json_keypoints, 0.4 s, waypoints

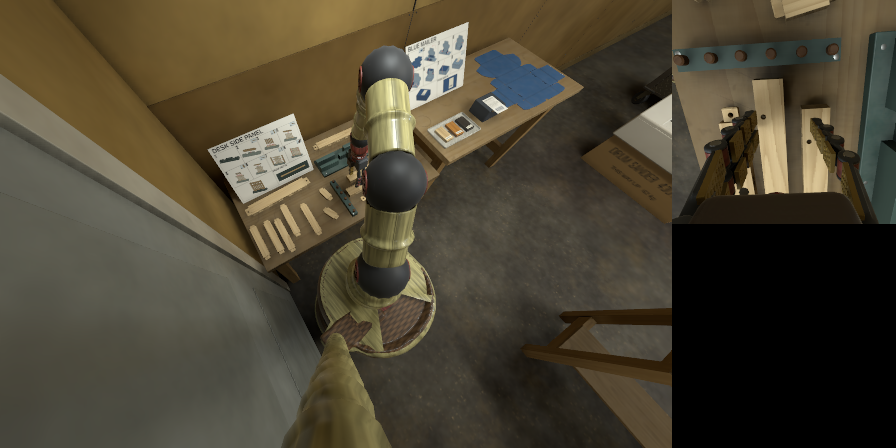R 467 -342 91, 0 -1 -100, 99 -17 0, 65. Base. Camera 23 149 1041, 30 -25 -92, -63 -77 0
{"arm": {"points": [467.0, -341.2, 210.9, 424.9, -335.4, 90.8, 509.2, -349.5, 91.0]}, "base": [0.0, 0.0, 0.000]}

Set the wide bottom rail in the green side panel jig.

{"arm": {"points": [542.4, -212.0, 210.9, 500.3, -209.4, 90.7, 585.5, -215.6, 91.1]}}
